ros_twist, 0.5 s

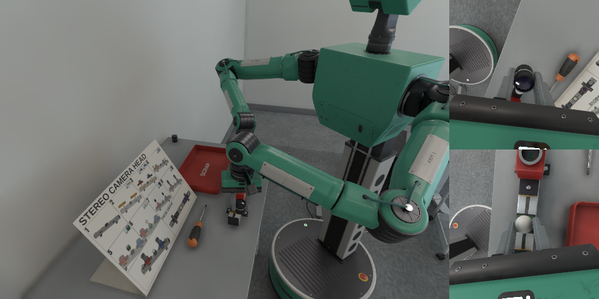R 456 -173 101, 22 38 -90, 86 -51 0, 28. L 625 48 183, 1 0 -100, 87 -50 1, 30. Base. Camera 950 506 744, -43 -73 -54, -86 51 -1

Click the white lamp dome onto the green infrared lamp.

right_twist: {linear: {x: 0.000, y: 0.000, z: -0.023}, angular: {x: 0.00, y: 0.00, z: 0.00}}
right_gripper: {position: 0.018}
left_twist: {linear: {x: -0.001, y: 0.000, z: 0.000}, angular: {x: 0.00, y: 0.00, z: 0.00}}
left_gripper: {position: 0.020}
cmd_vel: {linear: {x: 0.000, y: 0.000}, angular: {z: 0.000}}
